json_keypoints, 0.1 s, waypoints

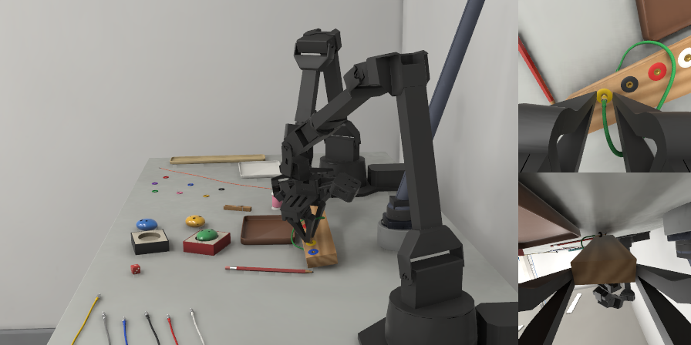R 190 -99 73, -2 98 -18, -99 1 14, 60. L 203 84 55, -13 -22 -97, -48 -84 26, 19. Camera 333 1450 527, -2 -97 -24, -100 3 -2
{"right": {"points": [191.8, -216.7, 94.8, 229.2, -99.1, 67.1, 150.3, -98.4, 78.3]}, "left": {"points": [218.8, 109.8, 170.9, 193.7, 67.3, 59.8, 212.1, 99.8, 49.9]}}

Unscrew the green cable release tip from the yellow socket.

{"right": {"points": [191.2, -216.6, 95.3, 226.7, -99.2, 67.3, 152.2, -98.4, 77.7]}, "left": {"points": [218.5, 110.1, 170.4, 193.4, 67.6, 59.3, 211.7, 100.2, 49.5]}}
